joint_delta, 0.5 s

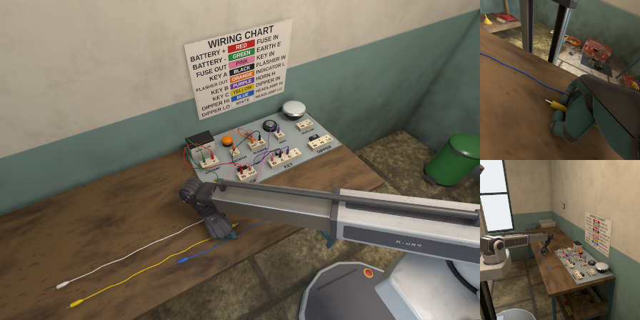R joints -48 76 306 10 -111 -131, 474 476 -6, 12 -31 -94, -99 -12 -8, 3, tips 18 31 103, 19 62 102, 6 36 86, -8 31 78, -18 32 70. Torso joints 678. Base. Camera 97 568 841, 61 -23 -76, -38 -92 -3

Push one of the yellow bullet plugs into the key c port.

R501496501498505499497t500504500i500495502m500500500r500500499l500500501 B500500500
